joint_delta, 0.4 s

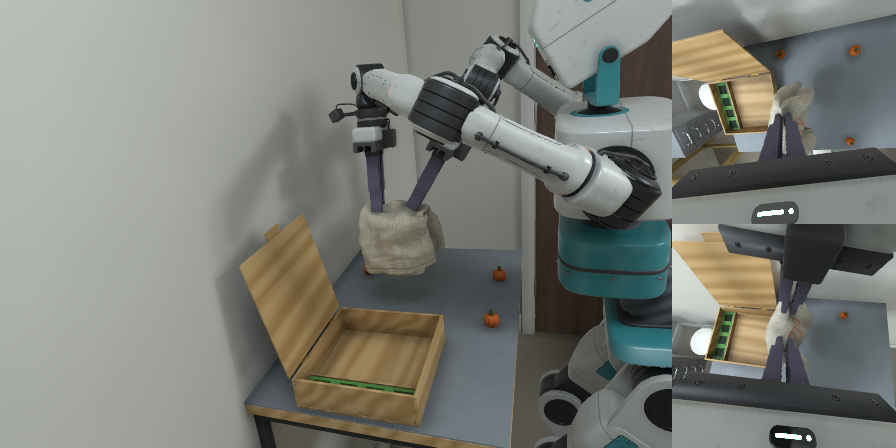R joints 130 -7 -93 91 -82 77 99, 407 157 284, 51 15 -85, 5 -99 -15, 7. L joints 125 24 -107 79 -63 102 55, 486 161 280, -1 14 -99, 6 -99 -14, 7. Torso joints 308. Base. Camera 120 1075 609, 43 -83 -34, -90 -41 -14

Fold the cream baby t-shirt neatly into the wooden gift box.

R508545482560504502497501 L483469515488511473525501 B500500500
